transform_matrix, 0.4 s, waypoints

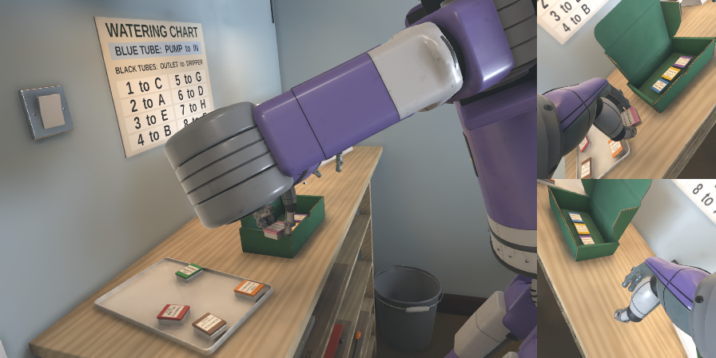R 390 -377 905, -8 -4 -100, 86 50 -9, 46, tips 15 16 125, 24 77 125, 6 77 125, -10 41 66. L 380 59 924, -1 0 -100, -94 35 1, 30, tips 15 -24 124, 23 -69 125, 6 -69 125, -10 -43 56. Base. Camera 100 700 1241, 39 -87 -30, -92 -38 -11
right matrix: -0.502 0.861 -0.079 0.390 0.865 0.501 -0.041 -0.377 0.004 -0.089 -0.996 0.905; gripper: 0.046; thumb: 0.015 0.016 0.125; index: 0.024 0.077 0.125; middle: 0.006 0.077 0.125; ring: -0.010 0.041 0.066
left matrix: -0.353 -0.936 -0.006 0.380 -0.936 0.353 0.001 0.059 0.001 0.006 -1.000 0.924; gripper: 0.030; thumb: 0.015 -0.024 0.124; index: 0.023 -0.069 0.125; middle: 0.006 -0.069 0.125; ring: -0.010 -0.043 0.056
base: 0.000 0.000 0.000

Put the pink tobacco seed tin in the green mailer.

right matrix: -0.502 0.861 -0.079 0.390 0.865 0.501 -0.040 -0.377 0.005 -0.088 -0.996 0.905; index: 0.023 0.077 0.125; middle: 0.007 0.078 0.126
left matrix: -0.061 -0.998 -0.007 0.369 -0.998 0.061 0.002 -0.094 -0.001 0.008 -1.000 0.926; gripper: 0.015; thumb: 0.016 -0.036 0.122; index: 0.023 -0.062 0.123; middle: 0.006 -0.063 0.123
